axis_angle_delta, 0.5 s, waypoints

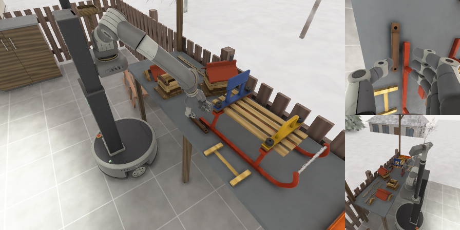R 371 -580 115, 33 0 -95, 95 1 33, 42, tips 0 -34 176, 30 31 178, 0 31 178, -30 31 178. Base. Camera -172 -1186 867, 37 62 -69, 85 -53 -2

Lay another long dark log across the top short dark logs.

position: 0.0 0.0 -0.5; rotation: -0.26 0.03 -0.97 0.5; gripper: 3.3; thumb: 0.0 0.5 0.0; index: 0.0 -0.5 0.0; middle: 0.0 -0.4 0.0; ring: 0.0 -0.5 0.0
base: 0.0 0.0 0.0
